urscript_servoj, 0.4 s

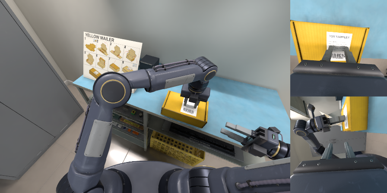R joints 99 1 21 123 48 107 -60, 244 -321 121, 57 81 -9, -5 -8 -100, 37. L joints -41 57 30 60 -34 80 47, 395 -231 81, 6 -12 -99, -39 -92 9, 38. Torso joints 374. Base. Head 0 49. Camera 50 -2 535, 66 0 -75, 0 -100 0
servoj([1.7236, 0.0098, 0.3665, 2.1422, 0.8441, 1.8693, -1.0485]) # right
rq_move(169) # right
servoj([-0.7197, 0.9889, 0.5156, 1.0476, -0.6001, 1.3976, 0.8202]) # left
rq_move(168) # left
set_torso([0.374])
set_base([0.000, 0.000, 0.0000])
set_head([-0.0015, 0.8495])

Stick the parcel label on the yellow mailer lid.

rq_move(128) # right
servoj([-0.7111, 0.9478, 0.5516, 1.1008, -0.6074, 1.4056, 0.8561]) # left
set_base([0.000, 0.000, 0.0006])
set_head([-0.0028, 0.8496])
